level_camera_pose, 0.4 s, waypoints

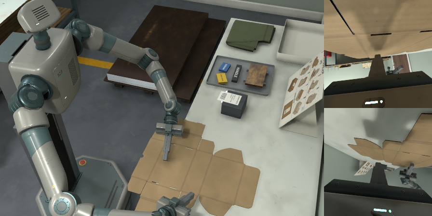R 66 1384 858, 53 46 71, -83 10 55, 0. L -41 1457 1114, -16 44 -88, 98 0 -18, 0. Base. Camera 2290, -3 71 71, 100 4 0
R517846465553546571417510555000 L490864529484544412598500482000 B500500500

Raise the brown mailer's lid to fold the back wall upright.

R523849457556533576420500560000 L490864529483544412598500481000
